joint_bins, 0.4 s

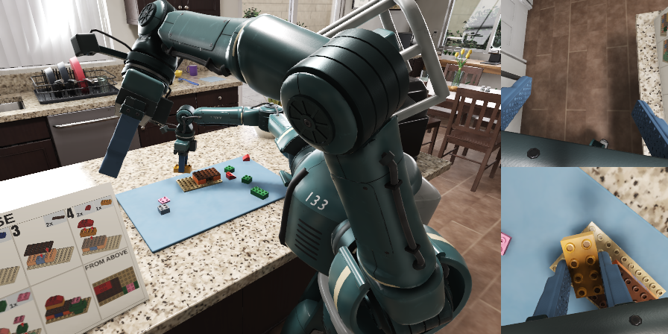R joints 80 88 -80 79 -91 82 4, 404 -609 90, 14 -2 -99, -22 -98 -1, 30. L joints 156 5 -119 79 -61 104 -118, 433 96 451, 39 49 -78, 28 -87 -41, 110. Torso joints 437. Base. Camera 300 500 646, -13 -88 -46, -99 14 1

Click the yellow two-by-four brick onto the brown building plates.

123 161 128 152 143 124 65 0 128 128 128 128 128 128 128 255 128 128 128 128
